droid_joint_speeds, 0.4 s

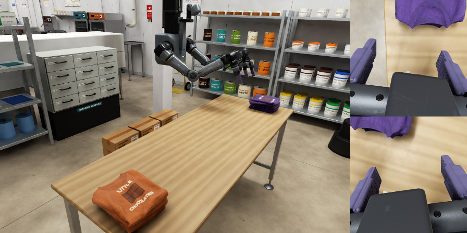R joints 50 -8 -25 76 51 -102 -38, 681 -68 242, 44 12 -89, 27 -96 0, 94. L joints 54 -7 -13 68 59 -100 -60, 713 153 242, 43 -14 -89, -31 -95 0, 94. Torso joints 426. Base. Camera 1107 -1978 730, -43 81 -40, 88 48 2

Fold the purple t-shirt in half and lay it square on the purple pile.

done
